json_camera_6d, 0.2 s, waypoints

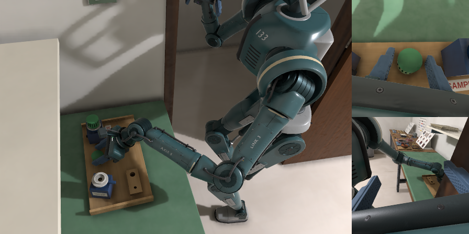R 97 -388 1041, -1 81 -59, -92 -24 -31, 110. L -268 129 1019, -76 44 49, -2 -76 65, 54. Base. Camera 918, 5 -65 -76
{"right": {"position": [0.097, -0.388, 1.041], "rotation": [0.396, -0.540, -0.743, -0.918, -0.243, -0.313], "gripper": 0.110}, "left": {"position": [-0.268, 0.129, 1.019], "rotation": [-0.655, -0.478, -0.585, -0.022, -0.762, 0.648], "gripper": 0.054}, "base": [0.000, 0.000, 0.000]}

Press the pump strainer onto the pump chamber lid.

{"right": {"position": [0.097, -0.388, 1.041], "rotation": [0.396, -0.540, -0.743, -0.918, -0.243, -0.313], "gripper": 0.110}, "left": {"position": [-0.268, 0.129, 1.020], "rotation": [-0.655, -0.474, -0.588, -0.030, -0.762, 0.647], "gripper": 0.014}, "base": [0.000, 0.000, 0.000]}
